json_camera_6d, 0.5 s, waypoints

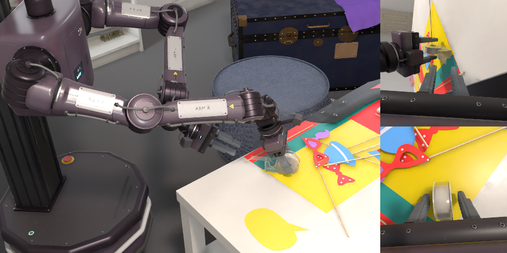R 293 110 1539, 46 77 44, -21 57 -79, 50. L 132 64 1550, 90 43 6, -37 70 61, 25. Camera 1029, -7 -81 -58
{"right": {"position": [0.293, 0.110, 1.539], "rotation": [0.861, -0.272, -0.430, -0.214, 0.574, -0.791], "gripper": 0.050}, "left": {"position": [0.132, 0.064, 1.550], "rotation": [-0.219, 0.573, -0.789, -0.374, 0.698, 0.611], "gripper": 0.025}}

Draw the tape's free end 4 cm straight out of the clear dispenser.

{"right": {"position": [0.287, 0.098, 1.534], "rotation": [0.860, -0.274, -0.431, -0.214, 0.575, -0.790], "gripper": 0.060}, "left": {"position": [0.117, 0.054, 1.547], "rotation": [-0.210, 0.578, -0.789, -0.369, 0.700, 0.611], "gripper": 0.025}}
